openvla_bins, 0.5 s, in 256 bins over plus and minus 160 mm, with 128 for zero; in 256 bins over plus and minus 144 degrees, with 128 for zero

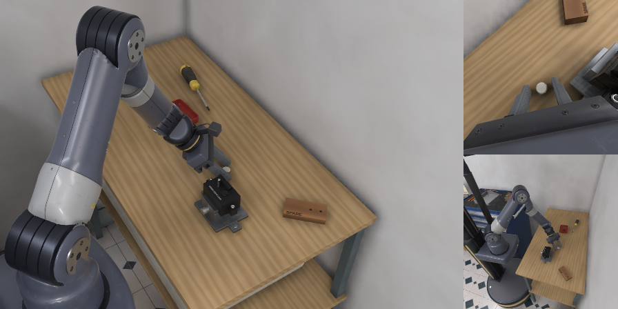R -15 36 1358, 63 54 56, 3 70 -72, 44. Base. Camera 997, 4 -71 -70

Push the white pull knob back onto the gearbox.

128 129 129 128 128 128 9 128 128 128
